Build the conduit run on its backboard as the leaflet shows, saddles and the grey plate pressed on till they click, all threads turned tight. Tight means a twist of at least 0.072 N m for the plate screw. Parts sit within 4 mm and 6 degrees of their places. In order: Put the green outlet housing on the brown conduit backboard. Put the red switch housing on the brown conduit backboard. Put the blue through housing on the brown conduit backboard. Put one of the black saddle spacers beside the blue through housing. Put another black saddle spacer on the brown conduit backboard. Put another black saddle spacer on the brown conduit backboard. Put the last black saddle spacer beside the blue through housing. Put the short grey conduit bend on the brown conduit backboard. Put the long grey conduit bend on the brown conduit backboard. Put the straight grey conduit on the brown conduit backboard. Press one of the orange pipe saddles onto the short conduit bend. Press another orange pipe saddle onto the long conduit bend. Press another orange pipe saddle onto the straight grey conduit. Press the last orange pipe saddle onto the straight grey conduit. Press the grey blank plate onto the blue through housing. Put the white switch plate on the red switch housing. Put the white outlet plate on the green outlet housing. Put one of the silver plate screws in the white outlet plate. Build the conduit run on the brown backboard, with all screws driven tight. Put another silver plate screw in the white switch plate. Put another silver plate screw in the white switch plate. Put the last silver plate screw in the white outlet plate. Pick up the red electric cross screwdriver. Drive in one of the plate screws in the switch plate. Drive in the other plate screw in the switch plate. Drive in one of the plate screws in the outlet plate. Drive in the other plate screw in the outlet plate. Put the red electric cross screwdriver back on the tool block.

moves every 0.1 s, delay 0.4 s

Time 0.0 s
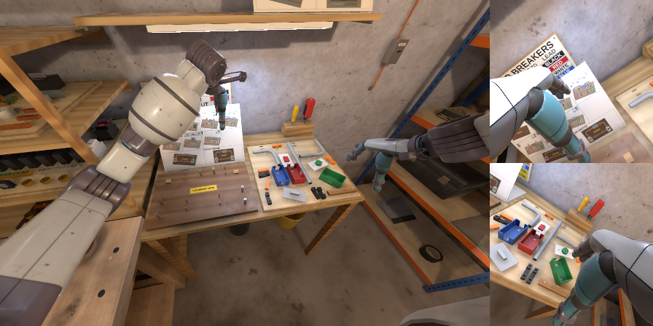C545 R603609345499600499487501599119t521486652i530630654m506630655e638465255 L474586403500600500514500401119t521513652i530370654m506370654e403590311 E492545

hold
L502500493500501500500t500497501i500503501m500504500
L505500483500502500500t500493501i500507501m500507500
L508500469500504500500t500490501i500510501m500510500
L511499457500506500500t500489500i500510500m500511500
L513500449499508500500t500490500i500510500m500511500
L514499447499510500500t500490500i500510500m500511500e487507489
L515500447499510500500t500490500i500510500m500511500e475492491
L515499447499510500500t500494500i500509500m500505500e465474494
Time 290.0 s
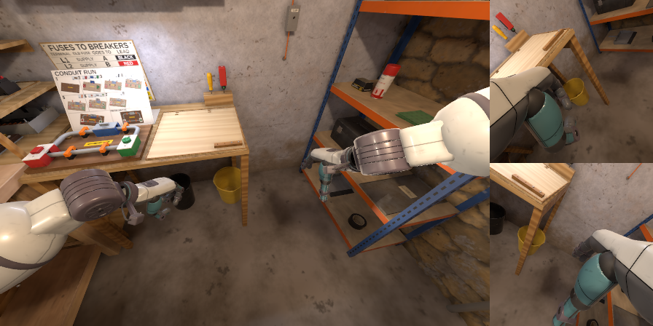C545 R559613338500600499487501599119t521486652i530630654m506630655e651495271 L434628322500600499462499408005t524460633i527424636m509445592e338586222 E492545

R500521500e504528500 L500521500e500523500
R500521500e504528500 L500521500e500524500
R500522500e504529500 L500522500e501524501
R500523501e504529501 L500523500e501524501
R500523501e504529501 L500523500e500524501
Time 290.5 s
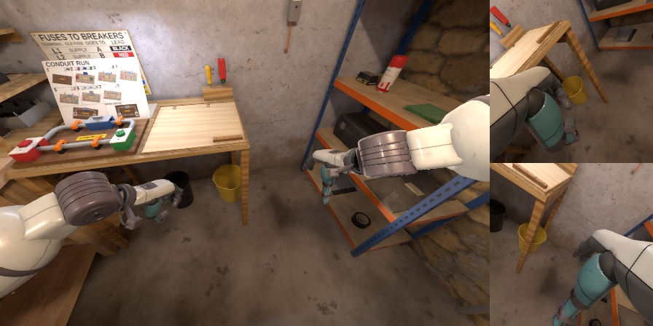C545 R559612335500600498487501599119t521486652i530630654m506630655e653497268 L434628319500600499462499408005t524460633i527424636m509445592e339587219 E492545

R500524500e504530501 L500524500e500525501
R500524500e504531500 L500524501e500525501
R500525500e504532501 L500525500e501526501
R500523500e505532500 L500523501e500525501
R499523500e506535499 L500523500e500524501
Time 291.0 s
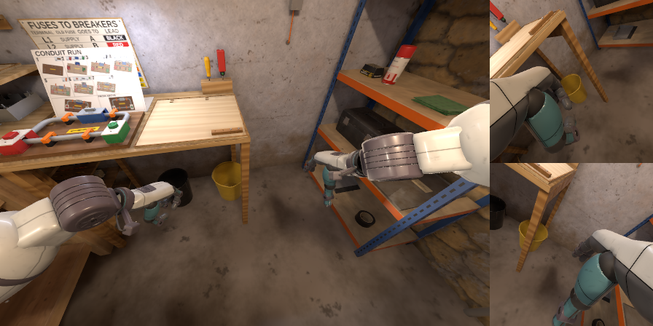C545 R560612333500600499487501599119t521486652i530630654m506630655e655500265 L435627317500600500462500408005t524460633i527424636m509445592e339587217 E492545

R499523501e507539498 L500522500e500524501
R500526501e507540499 L500523500e500525501
R501527501e505536501 L500523500e500525501
R500531500499500500500e502532504 L500524500e500525501
R500531500498500500500e500528506 L500523500e499524502
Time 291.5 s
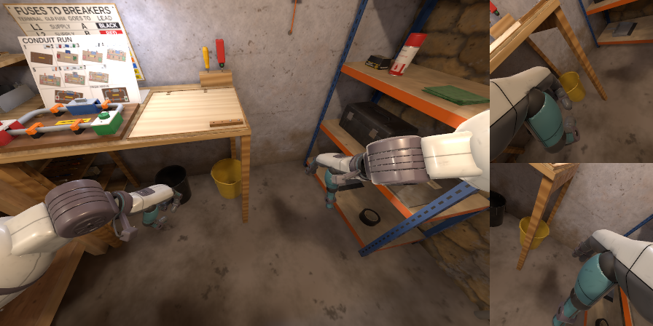C545 R560611330500600499487501599119t521486652i530630654m506630655e658504262 L435627314500600500462500408005t524460633i527424636m509445592e340587214 E492545

R500534500497500500500e499527509 L500524500e499525502
R500533501497500499500e499527509 L500523500e499525502
R500536501497500499500e498529511 L500524500e500527502
R500536501498500500500e499529510 L500523501e499526502
R500535500498500500500e499527509 L500522501e499525502
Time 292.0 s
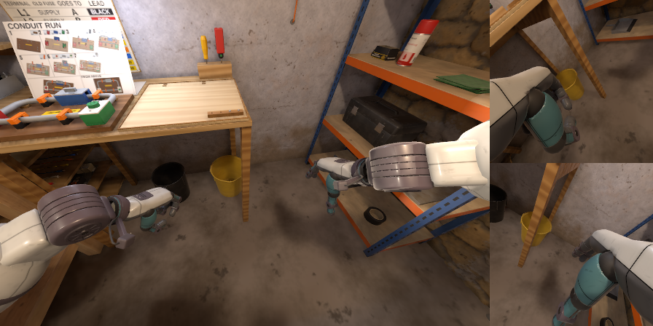C545 R560613326500600497487503599119t521486652i530630654m506630655e661509259 L436626310500600500462500408005t524460633i527424636m509445592e340587211 E492545

R500532500498500500500e499526508 L500520500e499524502
R500528500498500500500e500526506 L500518500e499524503
R500524501498500500500e501526503 L500515500e499523504
R500518501e501521502 L500511501e501524503
R500513500e500514503 L499508501e503521501
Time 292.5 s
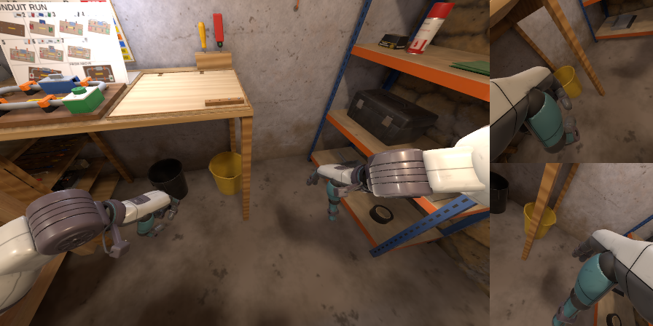C545 R561617322500600493487507599119t521486652i530630654m506630655e661509260 L436624306500600500462500408005t524460633i527424636m509445592e340587207 E492545

R500507500e499506503 L499506501e503513499
Re499501502
hold
hold
hold
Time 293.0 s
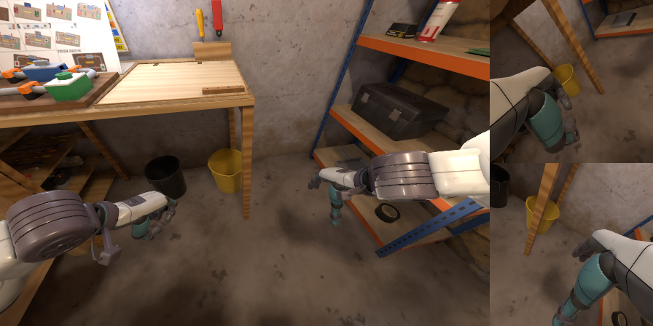C545 R561617319500600490487510599119t521486652i530630654m506630655e661509258 L437620303500600500462500408005t524460633i527424636m509445592e341587205 E492545

R500501500
hold
R500501500e500502500
R500507500499500500500e503515499 L500506500e503514500
R500518501498500500500e505531499 L500517501499500500500e507530499
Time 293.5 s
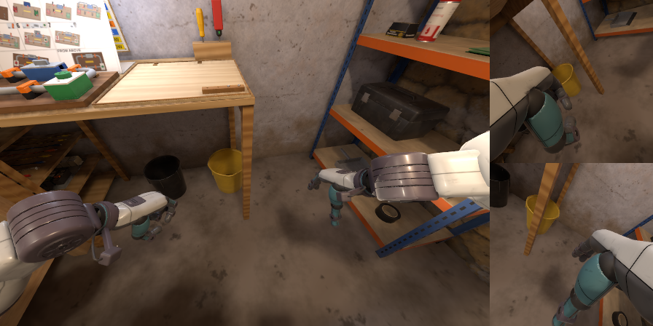C545 R561618319501600490487510599119t521486652i530630654m506630655e661509258 L437620303500600500462500408005t524460633i527424636m509445592e341588205 E492545

R500531502497500499500e503536505 L500531501498500500500e507537499
R500537502e499531511 L500538502497500500500e504533501
R500537502498500500500e497526512 L499537502e501528501
R500529501498500500500e499525507 L500529501498500500500e499524503
R500517501e501521501 L500517500e498517504
Le498508503
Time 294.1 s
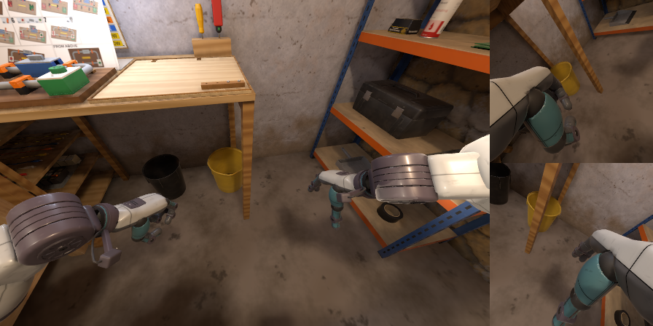C545 R562619317501599488487512598119t521486652i530630654m506630655e662513257 L437622301500600498462499408005t524460633i527424636m509445592e343592203 E492545

L500500500
hold
hold
hold
hold
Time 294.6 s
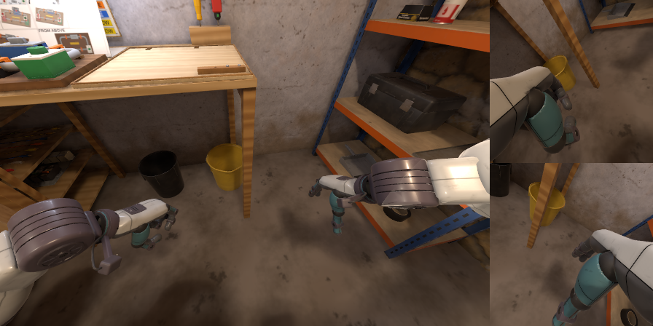C545 R562621314501599485487515598119t521486652i530630654m506630655e663514256 L437623298500600496462496408005t524460633i527424636m509445592e343592200 E492545

hold
hold
hold
hold
hold
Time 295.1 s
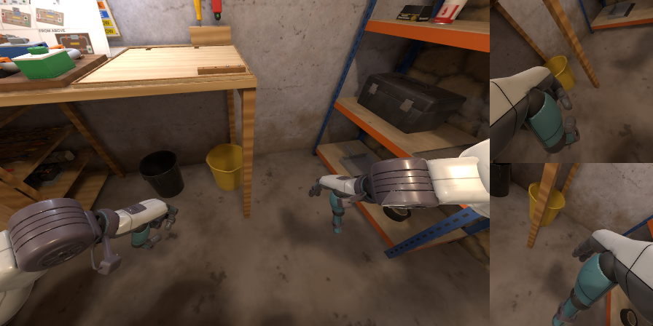C545 R562621314501599485487515598119t521486652i530630654m506630655e663514257 L437623298500600496462496408005t524460633i527424636m509445592e343592201 E492545

hold
L503508494500504499500
L506517488501509499500i500499500
L509528481501514500500
L511535477501517500500
L513540473501519500500
L513541472501519499500
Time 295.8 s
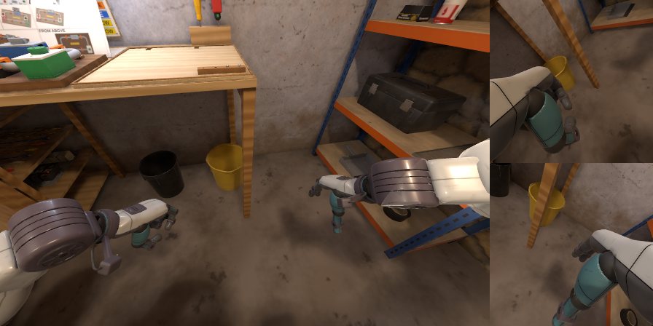C545 R562621314501599485487515598119t521486652i530630654m506630655e663513257 L438624298501600496460496408005t524460633i527424636m509445592e343592200 E492545

L513541472501519499500
L514541472500520499500
L513541472500520499500
L514540472501520499500
L513541473501520499500
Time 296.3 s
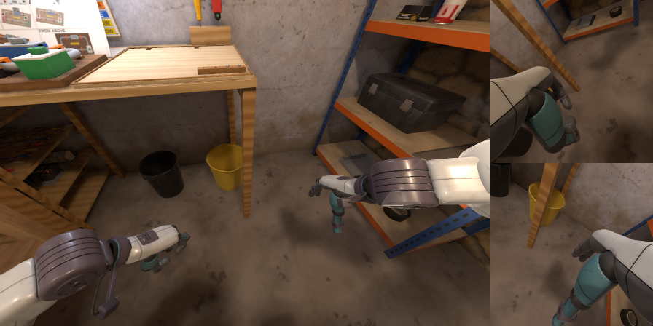C545 R562621314501599485487515598119t521486652i530630654m506630655e663514256 L443641286499600498436498424006t524460633i527423636m509445592e342588191 E492545

L514541473501520499500
L513541473500520499500
L513540471500519499500
L514538469500519499500
L517537465500519500500
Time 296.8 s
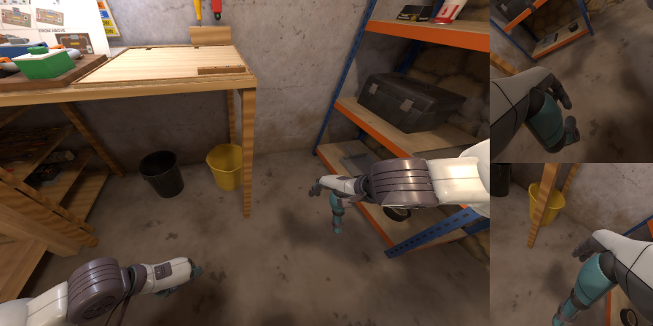C545 R562621314501599485487515598119t521486652i530630654m506630655e663514257 L450662272499600500413499450006t524460633i527423636m509445592e343590188 E492545

L518536463500519500500
L518536460500519500500
L519535459499519500500
L519535459499518500500
L519534460500518500500
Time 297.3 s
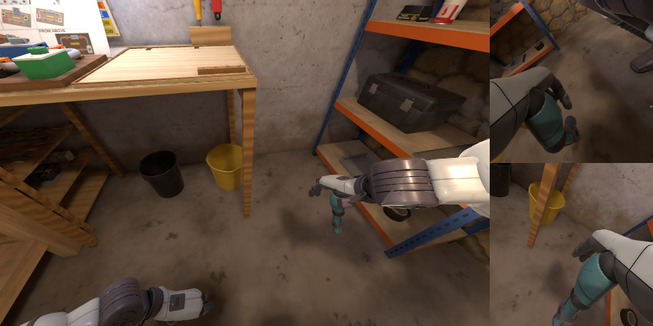C545 R562621314501599485487515598119t521486652i530630654m506630655e663513257 L457682257500600501402500482006t524460633i527423636m509445592e347596188 E492545

L517532462500517500500
L513525470499514500500
L509517480499509500500
L504509490500505500500
hold
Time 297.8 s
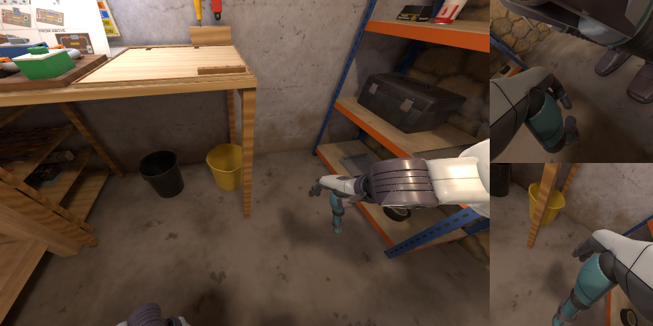C545 R562621314501599485487515598119t521486652i530630654m506630655e663513257 L466701237500600501401500515006t524460633i527423636m509445592e353606187 E492545

hold
hold
hold
L500508496
L499516491499501500500
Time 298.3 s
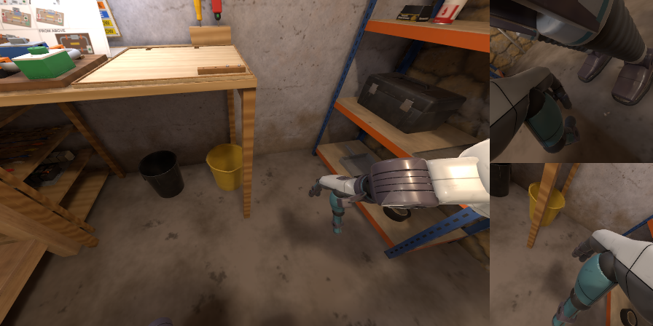C545 R562621314501599485487515598119t521486652i530630654m506630655e663513257 L470709227500600501405500530006t524460633i527423636m509445592e357611187 E492545

L499523486
L499525486500502500500
L499527484
L499526484500502501500
L500522486
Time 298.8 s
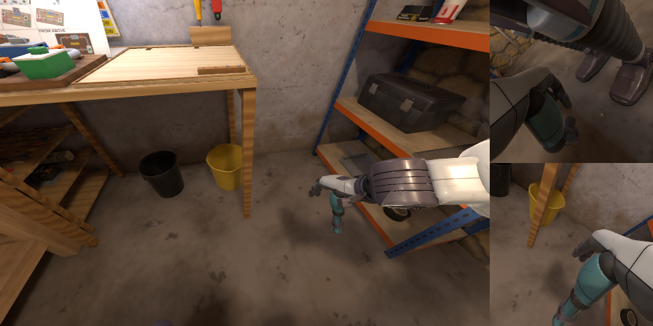C545 R562621314501599485487515598119t521486652i530630654m506630655e663514257 L470713225500600500405500530006t524460633i527423636m509445592e358612186 E492545

L500517490500501500500
L499510494
hold
hold
hold
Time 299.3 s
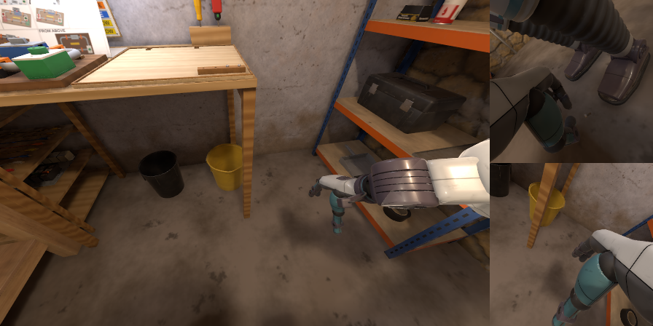C545 R562621314501599485487515598119t521486652i530630654m506630655e663514257 L470725218499600500405500533006t524460633i527423636m509445592e361615184 E492545

hold
hold
hold
hold
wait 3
L499503497500501499500i500501499
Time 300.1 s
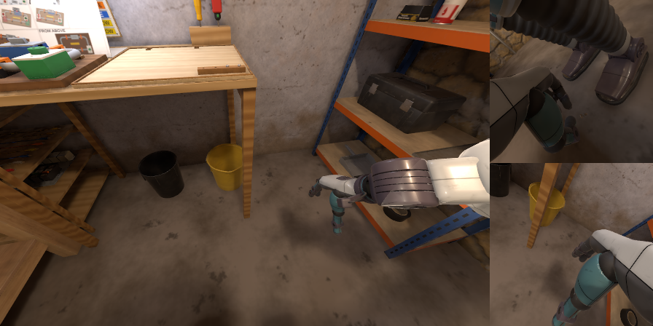C545 R562621314501599485487515598119t521486652i530630654m506630655e663514257 L469727217500600500406500533006t524460633i527423636m509445592e362615183 E492545

L497506494499502497500t500498500i500503499m500500499
L496507493499502496500t500499500i500502500m500500501
L496506494499502496500t500499500i500501500
L498504496t500497499i500502499m500500498
Lt500501500i500501500m499500500
Lt500499500i500502500m500500499
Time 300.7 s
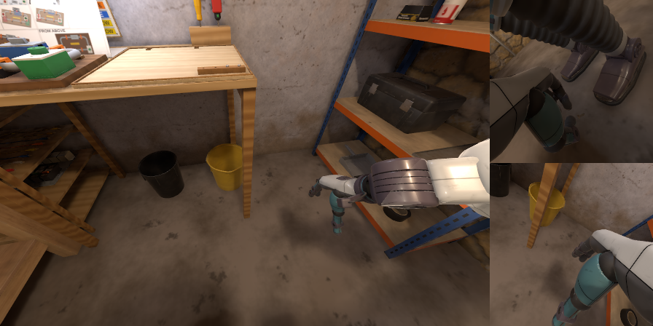C545 R562621314501599485487515598119t521486652i530630654m506630655e663514257 L469728215502600499406502535004t524460633i527424635m509445592e362615183 E492545

Lt500500501i500499501m500500502
Lm500500501
hold
hold
L500500499
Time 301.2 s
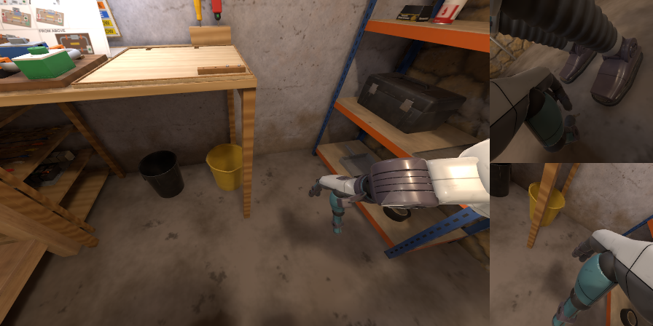C545 R562621314501599485487515598119t521486652i530630654m506630655e663514257 L468730214505600499407505536002t524459633i527426635m509446592e361615184 E492545

hold
hold
hold
hold
hold
hold
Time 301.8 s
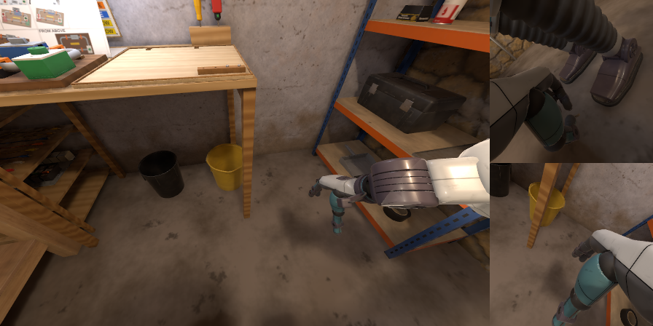C545 R562621314501599485487515598119t521486652i530630654m506630655e663513257 L468730214505600498407505536002t524458633i527425635m508446593e361615184 E492545

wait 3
L501501500
L501503500
L500505500
L500506500
L500505500
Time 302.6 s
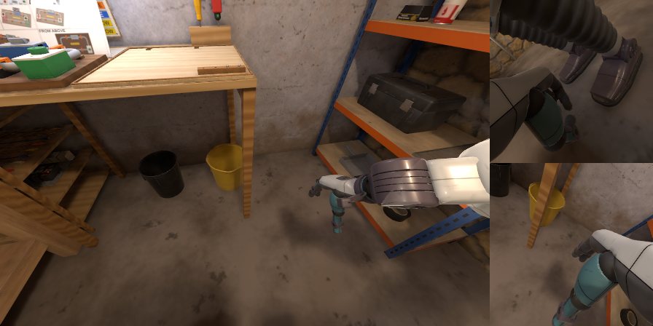C545 R562621314501599485487515598119t521486652i530630654m506630655e663514257 L468730214505600499407505536002t524458633i527425635m508446593e361615184 E492545

L500504500
hold
hold
hold
hold
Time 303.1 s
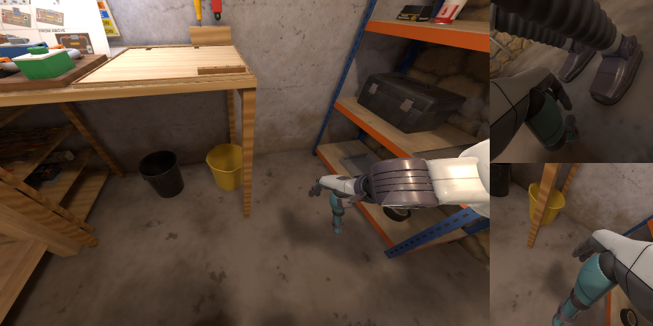C545 R562621314501599485487515598119t521486652i530630654m506630655e663514257 L468732214505600498407505536002t524458633i527425635m508446593e362616184 E492545

hold
hold
hold
hold
hold
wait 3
